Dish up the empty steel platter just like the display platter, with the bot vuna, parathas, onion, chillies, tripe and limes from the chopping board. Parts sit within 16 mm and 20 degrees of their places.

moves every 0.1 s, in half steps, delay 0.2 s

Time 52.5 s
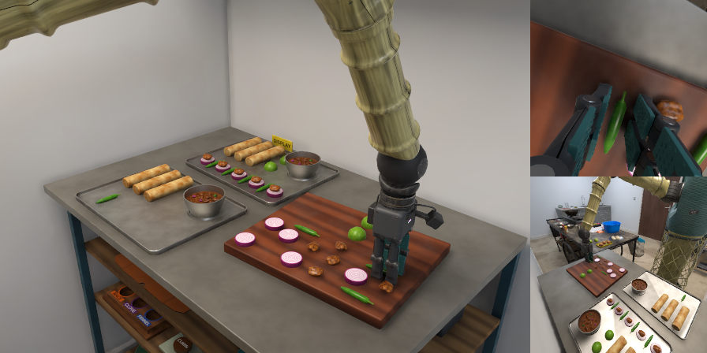C526 R564649455500600500442500419026e513494407

hold
hold
R497496499
R497480499
R493460504
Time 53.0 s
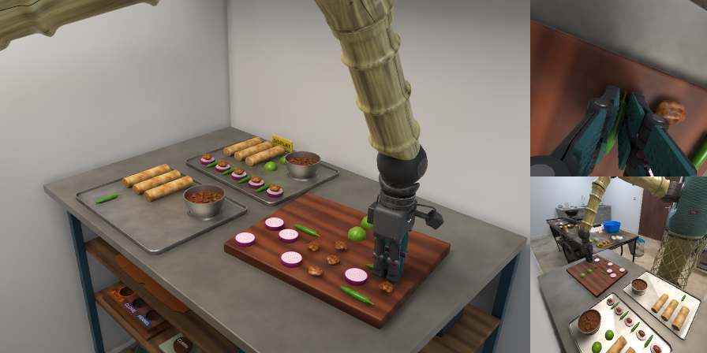C526 R565650455500600500442500419011e513494407

R473450515500498500500
R449450524500494500500e479448507
R426460538500488500500e474448522
R412474545500484500500e469454538
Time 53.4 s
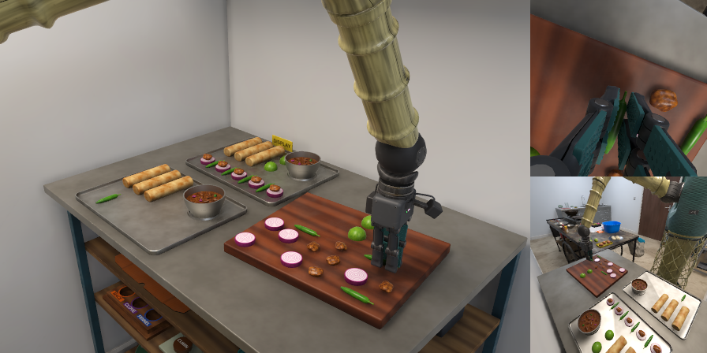C526 R562643456500600500442500418011e511488407

R405488549500480500500e467464547
R402496548498476501500e470474548
R405498549498474501500
R405498549500472500500
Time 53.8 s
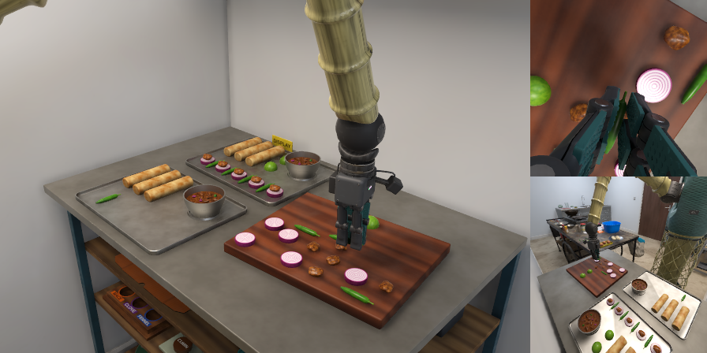C526 R544637466500600501452501412011e504478414

R402498548501472502500
R405498549501474502500
R405498549500474500500e463486553
R403498550500474500500e460488551
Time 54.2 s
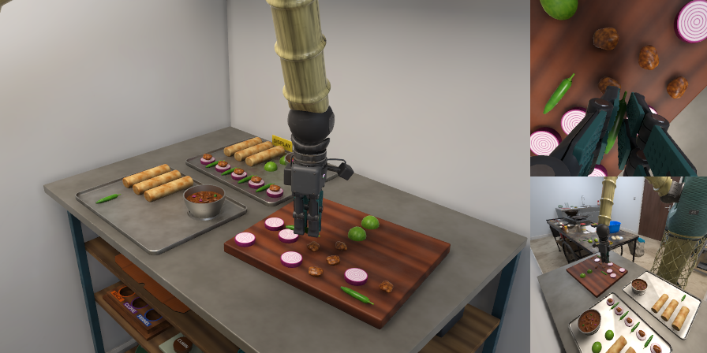C526 R523637476500600500472500404011e496472427

R404500547501474502500e457490555
R404500547501474502500e453490556
R405498549500474500500e453492554
R403498550500474500500e450494553
